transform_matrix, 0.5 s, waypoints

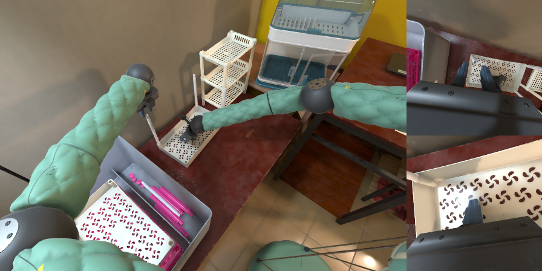R 945 198 18, 40 36 -84, 48 -86 -14, 0. L 954 327 318, 25 10 -96, 36 -93 0, 30. Base. Camera 350 376 904, 51 -27 -82, -51 -86 -3
right matrix: 0.780 0.483 0.399 0.945 0.350 -0.864 0.361 0.198 0.519 -0.142 -0.843 0.018; gripper: 0.000
left matrix: 0.897 0.363 0.251 0.954 0.349 -0.932 0.101 0.327 0.271 -0.003 -0.963 0.318; gripper: 0.030
base: 0.000 0.000 0.000

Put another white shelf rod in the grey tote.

right matrix: 0.784 0.481 0.393 0.944 0.355 -0.866 0.352 0.198 0.510 -0.137 -0.849 0.003
left matrix: 0.897 0.362 0.255 0.962 0.348 -0.932 0.100 0.330 0.274 -0.001 -0.962 0.257
base: 0.000 0.000 -0.001
